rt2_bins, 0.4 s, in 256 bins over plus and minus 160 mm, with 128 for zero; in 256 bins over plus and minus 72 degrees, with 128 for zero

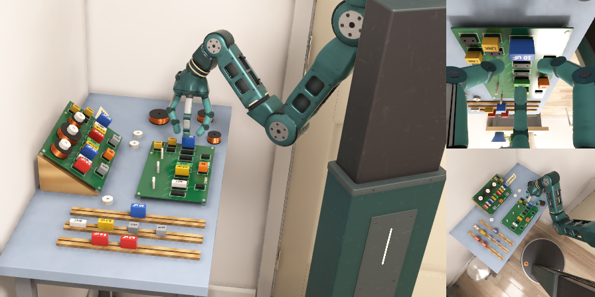R 339 292 76, -34 16 -93, -79 -59 18, 44, tips 0 -32 152, 29 17 152, -22 13 152. Base. Camera -1089 795 949, 79 -33 -52, -35 -93 7

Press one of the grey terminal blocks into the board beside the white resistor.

0 74 168 132 128 128 128 194 128 132 128 125 126 128 128 128 128 128 128 128
